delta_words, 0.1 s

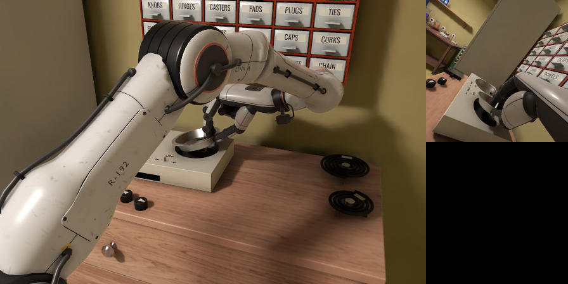R 6 396 873, -45 86 24, -76 -51 41, 0, tips 22 59 175, 34 79 177, 8 80 177, -15 61 80, -31 60 72. Base. Camera 505, 0 43 90, 100 0 0

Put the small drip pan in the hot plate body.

R right 0 tipaway 0t501519492i497488495m500487493r500500500l501500500
